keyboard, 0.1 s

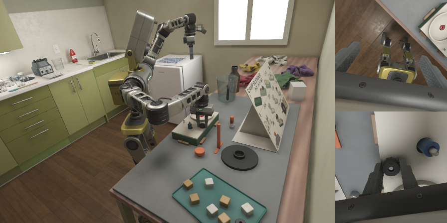R 121 568 871, -1 100 0, -91 -1 40, 30. L 122 278 1248, 0 100 0, -10 0 -99, 110. Base. Camera 1589, -5 47 88, 99 12 0

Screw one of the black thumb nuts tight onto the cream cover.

R> z12
